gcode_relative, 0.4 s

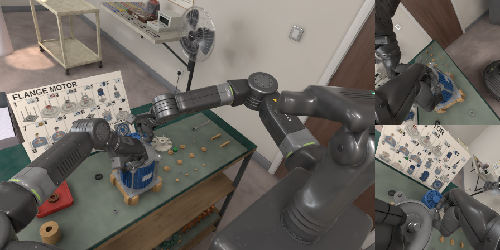R 533 -54 1041, -6 0 -100, 99 -14 -6, 2, tips 17 34 107, 19 56 108, 7 45 63, -10 42 56, -22 41 51. L 435 48 1041, 0 -5 -100, 4 100 -5, 0, tips 18 -35 106, 19 -55 108, 6 -45 63, -10 -42 56, -22 -42 51. Base. Camera -4 337 1664, 52 -59 -62, -64 -75 17

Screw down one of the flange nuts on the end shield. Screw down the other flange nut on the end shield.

T1 G91 G1 X-2.6 Y-0.5 Z-0.5 A0.3 B0.0 C-33.2 S0.0
T2 G91 G1 X-2.7 Y-1.2 Z-0.1 A2.3 B0.1 C-33.4 S0.0
M100 (base) -0.1 -0.1 0.0
